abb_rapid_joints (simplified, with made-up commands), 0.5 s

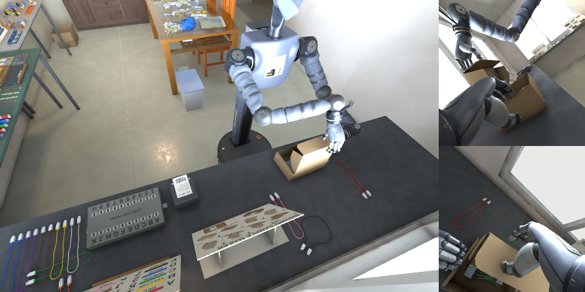R joints 67 0 -58 78 32 -99 57, 588 59 237, -14 0 -99, 99 0 -14, 53, tips 16 13 124, 21 80 125, 4 82 125, -12 81 122, -27 82 109. L joints 26 28 -19 62 113 -86 -97, 510 164 70, 3 -68 -73, 0 73 -68, 40, tips 15 -20 125, 22 -74 126, 4 -76 125, -12 -75 122, -28 -77 109. Torso joints 729. Base. Camera 929 -693 1012, -55 25 -80, 39 92 2
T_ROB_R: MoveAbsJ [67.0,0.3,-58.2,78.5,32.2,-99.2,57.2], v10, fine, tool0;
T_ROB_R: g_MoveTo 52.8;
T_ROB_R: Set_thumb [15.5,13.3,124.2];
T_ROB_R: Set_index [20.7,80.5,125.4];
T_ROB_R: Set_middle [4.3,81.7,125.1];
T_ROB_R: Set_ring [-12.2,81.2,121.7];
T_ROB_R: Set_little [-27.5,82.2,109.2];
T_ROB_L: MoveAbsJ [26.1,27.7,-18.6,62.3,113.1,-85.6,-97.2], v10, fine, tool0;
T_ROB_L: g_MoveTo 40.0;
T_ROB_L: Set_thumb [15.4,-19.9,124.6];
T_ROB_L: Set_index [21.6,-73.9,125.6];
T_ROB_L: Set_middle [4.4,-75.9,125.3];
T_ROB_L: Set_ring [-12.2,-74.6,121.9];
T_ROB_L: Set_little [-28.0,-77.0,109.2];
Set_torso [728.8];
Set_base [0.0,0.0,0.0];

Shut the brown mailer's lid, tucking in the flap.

T_ROB_R: MoveAbsJ [59.0,5.4,-65.5,95.4,19.9,-98.3,66.7], v150, fine, tool0;
T_ROB_R: g_MoveTo 44.0;
T_ROB_R: Set_thumb [15.0,13.9,124.6];
T_ROB_R: Set_index [20.8,77.6,125.8];
T_ROB_R: Set_middle [4.4,76.7,125.4];
T_ROB_R: Set_ring [-12.2,77.2,121.7];
T_ROB_R: Set_little [-27.5,79.3,109.2];
T_ROB_L: MoveAbsJ [26.7,27.1,-20.5,60.0,110.1,-84.6,-97.2], v40, fine, tool0;
T_ROB_L: g_MoveTo 24.6;
T_ROB_L: Set_thumb [15.5,-19.9,124.6];
T_ROB_L: Set_index [21.6,-67.8,124.6];
T_ROB_L: Set_middle [5.0,-49.5,119.0];
T_ROB_L: Set_little [-27.9,-77.1,109.2];
Set_torso [727.2];
